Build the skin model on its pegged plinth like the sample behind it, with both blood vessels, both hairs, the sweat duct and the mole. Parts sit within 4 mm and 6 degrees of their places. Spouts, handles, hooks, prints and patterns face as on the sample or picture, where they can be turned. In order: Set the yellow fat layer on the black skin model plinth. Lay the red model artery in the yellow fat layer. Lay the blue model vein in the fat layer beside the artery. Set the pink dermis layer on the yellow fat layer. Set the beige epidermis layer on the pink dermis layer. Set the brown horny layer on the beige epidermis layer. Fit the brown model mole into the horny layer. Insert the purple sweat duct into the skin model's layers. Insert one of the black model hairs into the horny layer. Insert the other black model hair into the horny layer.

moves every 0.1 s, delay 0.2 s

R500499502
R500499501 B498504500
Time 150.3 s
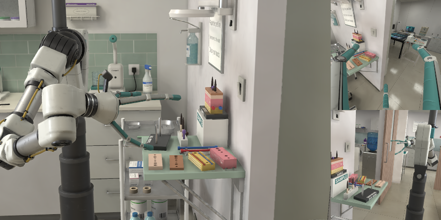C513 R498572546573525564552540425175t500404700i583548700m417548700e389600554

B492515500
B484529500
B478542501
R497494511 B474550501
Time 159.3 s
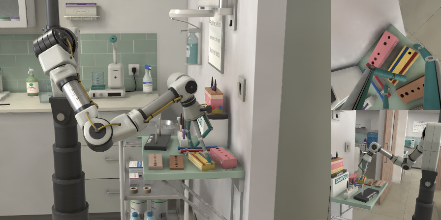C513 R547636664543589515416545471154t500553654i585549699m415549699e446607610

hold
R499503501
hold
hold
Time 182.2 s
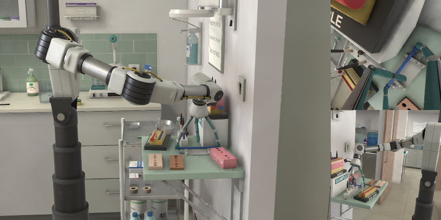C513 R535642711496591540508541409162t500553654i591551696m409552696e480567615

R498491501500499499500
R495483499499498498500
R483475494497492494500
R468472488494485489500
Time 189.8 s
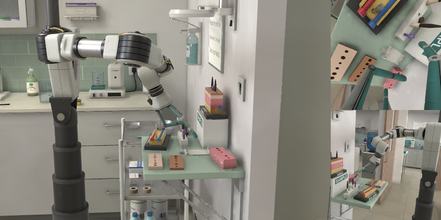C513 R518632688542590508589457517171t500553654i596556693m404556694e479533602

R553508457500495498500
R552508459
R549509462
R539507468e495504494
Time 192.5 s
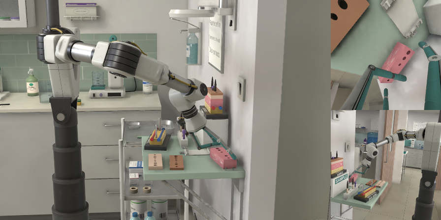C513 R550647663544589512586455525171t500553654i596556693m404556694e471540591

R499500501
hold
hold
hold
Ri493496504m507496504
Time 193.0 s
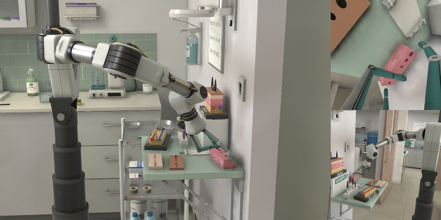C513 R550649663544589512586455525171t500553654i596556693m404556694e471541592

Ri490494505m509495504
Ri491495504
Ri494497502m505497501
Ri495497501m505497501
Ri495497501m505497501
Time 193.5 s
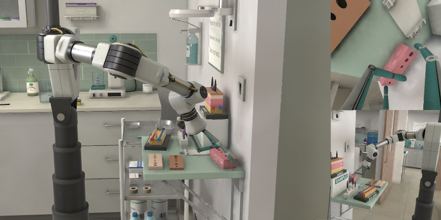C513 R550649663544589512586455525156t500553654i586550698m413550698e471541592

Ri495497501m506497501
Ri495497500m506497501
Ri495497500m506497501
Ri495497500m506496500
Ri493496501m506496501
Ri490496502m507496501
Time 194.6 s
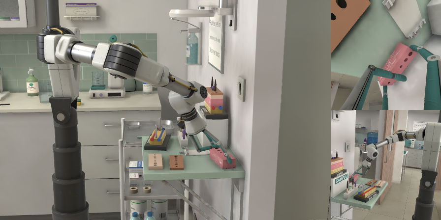C513 R550649663544589512586455525140t500553654i576542699m422542698e471541592

R481468516
R469463526
R459463535e500480500
R453465542
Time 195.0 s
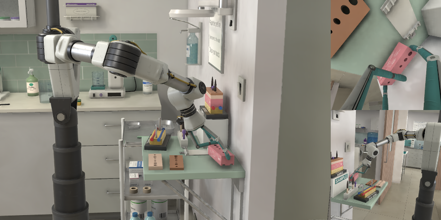C513 R547644665544589512586455525139t500553654i576542699m423542699e470539591

R449468546
R447472548500502500500
R447474549500507501500
R447477551500513501500
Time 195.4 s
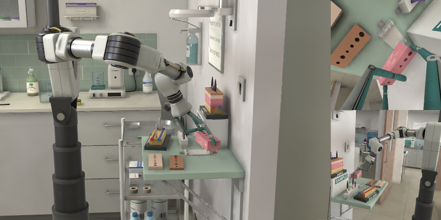C513 R534633676544589512586455524139t500553654i576542699m423542699e471532592

R448479553500520501500
R448480555500523500500
R448482556500524500500e539499575
R448484556500520499500i492500501m509500501
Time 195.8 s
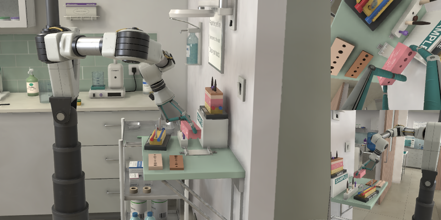C513 R517626691544589507588455515139t500553654i576542699m423542699e479530603

R449486556500514499500i489500501m514500502
R450488556500508499500i486500501m517500502
R452491554i483500502m521500503
R457494548i478499503m523500503
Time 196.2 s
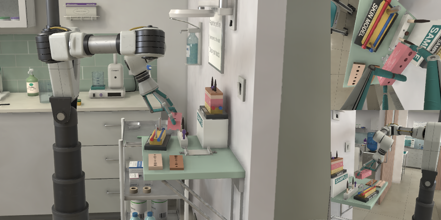C513 R500621707545589497589455494140t500553654i577542698m423542698e491530628

R466498538i478500503m523500503
R477500526
R487501514500500500500
hold
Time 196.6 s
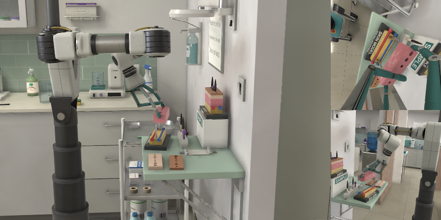C513 R486619723545589495589455491140t500553654i578544697m425544698e494532651

hold
hold
hold
hold
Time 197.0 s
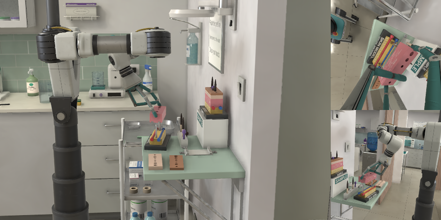C513 R483619726545589495589455491141t500553654i578545697m425545698e495533655

hold
R500499500
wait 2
R499499501
hold
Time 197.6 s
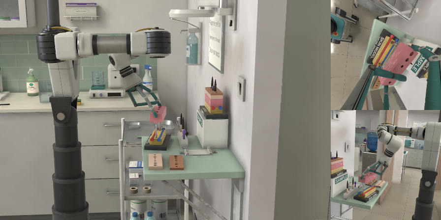C513 R483619726545589496589455491141t500553654i578545697m425545698e495533655

hold
R498503501499500499500
R497506500498500498500
R497510500
R498512501
R498514501
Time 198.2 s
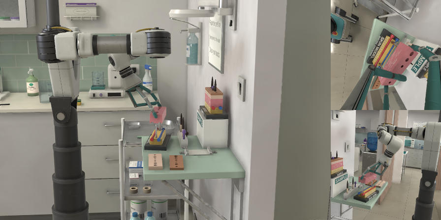C513 R483620726545589495589455491141t500553654i578545697m425545698e495534656

R498516501
R499521501
R499527501
R499529501
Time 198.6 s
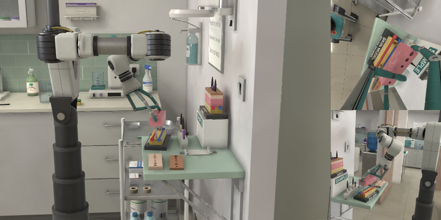C513 R483625725546589494588454492141t500553654i578545697m425545698e495536657

R499526501
R499520501
R499514501
R499508501
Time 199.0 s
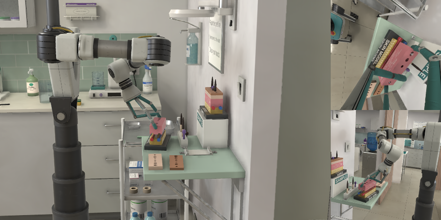C513 R483634725546588494588453492141t500553654i578545697m425545698e494541659

hold
hold
hold
hold
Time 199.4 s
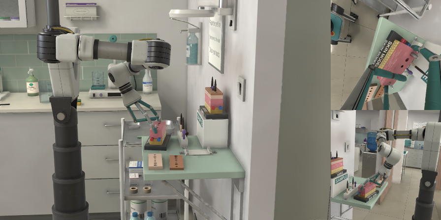C513 R483637725546588494588453492141t500553654i578545697m425545698e494544659

Ri502501501m500500502
Ri500500502m504498503
Ri498499503m506497504
Ri498500503m505498504
Ri500501501m503500502
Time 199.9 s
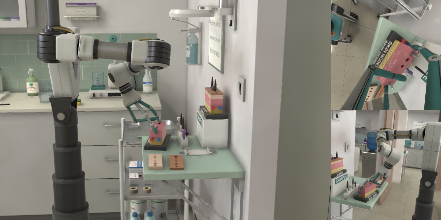C513 R483637725546588494588453492143t500553654i580546698m424545700e494544659

Ri500503500m498503500
hold
Ri500500498m492505496
R499500501i501499498
Rm495502498
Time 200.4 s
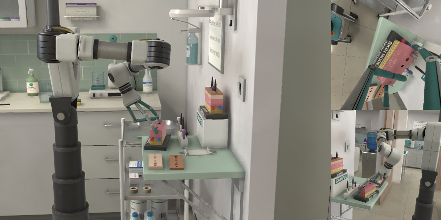C513 R483637725546588494588453492146t500553654i581548699m423547701e494544659

Ri501500500m499500500
Ri500500502m500499501
Ri499499502
Ri500500502m500499501
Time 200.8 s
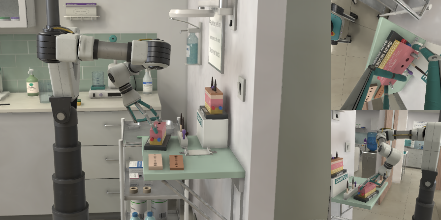C513 R483638725546588494588453492151t500553654i582547697m417550698e494544659

R499495501i501501501
R499489501
R500478499
R502467496
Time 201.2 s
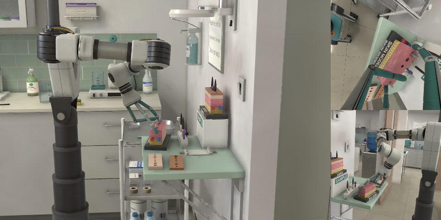C513 R483638725546588494588453492151t500553654i583548699m417549699e494544659

R506463484
R511468467
R513478450
R512490440
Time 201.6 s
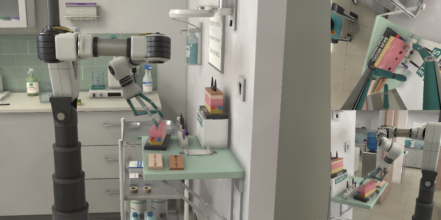C513 R484628723546588494588453492151t500553654i583548700m417549699e495538656

R506499435500500502500
R501506434500499504500
R496511435500497507500
R492514435500495511500
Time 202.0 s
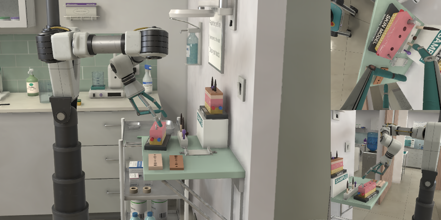C513 R488625704546589495588454492151t500553654i583548700m417549699e493531636

R489518437500493515500
R487521439501492517500
R486524441501492517500
R488526445501492516500
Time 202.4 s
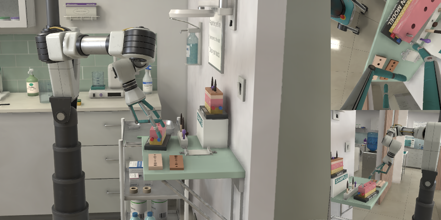C513 R486630683535594497594465497151t500553654i583548700m417549699e482530608

R490525453501494513500
R493521465501496509500
R496514477501498505500
R498507489
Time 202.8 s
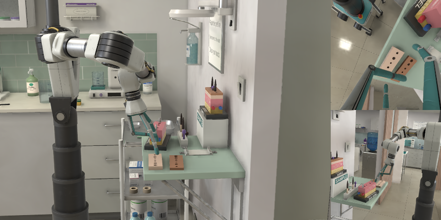C513 R482639665519598500598481504151t500553654i583548700m417549699e466532586

hold
hold
hold
R499505501
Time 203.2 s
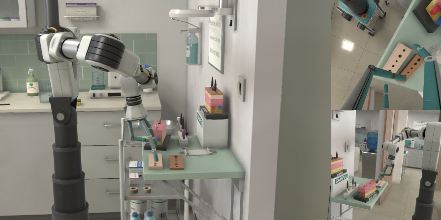C513 R481641661516599501599484506151t500553654i583548700m417549699e459533580

R498512501
R498518501
R499520501
R500518501
R499514502
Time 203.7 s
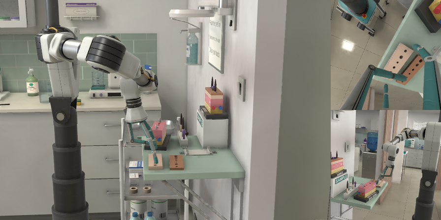C513 R481645661515599501599484505151t500553654i583548700m417549699e460535581

R499508502
hold
hold
hold
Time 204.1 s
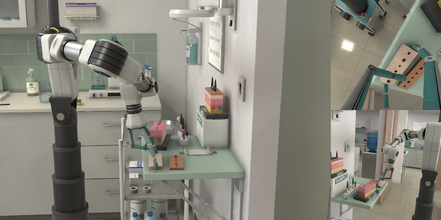C513 R481650661516599501599484506151t500553654i583548700m417548699e461538582

Ri499499499m501499499
hold
Ri498499499m502498499
Ri496498500m504497500
Ri495497501m506497501
Ri494497501m506497501
Ri494497501m506497501
Ri494497501m507496501
